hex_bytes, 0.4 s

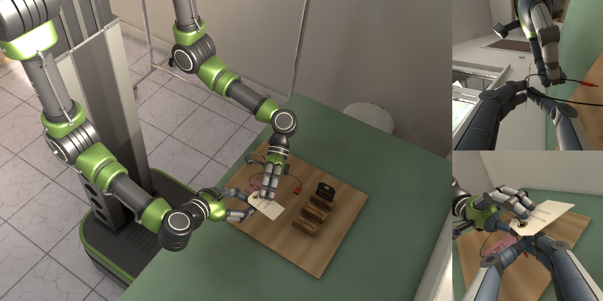R 83 962 596, 90 38 23, 22 8 -97, 0, tips 0 -4 145, 12 2 147, -12 1 147. L 118 930 602, -25 -15 -96, -7 99 -14, 0, tips 0 6 145, 12 -7 146, -12 -7 146. Base. Camera 1865, 1 78 63, 100 -1 0

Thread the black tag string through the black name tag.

7D68A1779800800800FFF80080080080080080080080080086D7DC6AB73B8BFA03FFF800800800800800800800800800800800800
